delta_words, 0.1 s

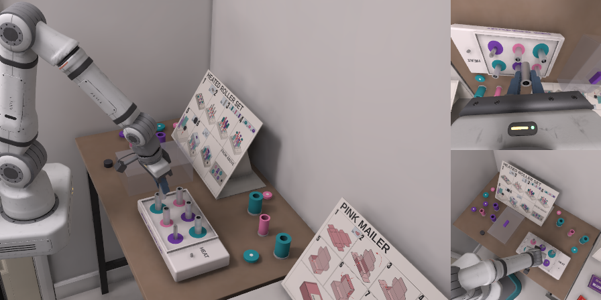R -132 917 1167, 23 96 17, -59 0 81, 20. Base. Camera 1085, 3 56 83, 100 -5 0

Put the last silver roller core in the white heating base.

R right 26 down 5 near 51 cw 7 close 20 B500500500
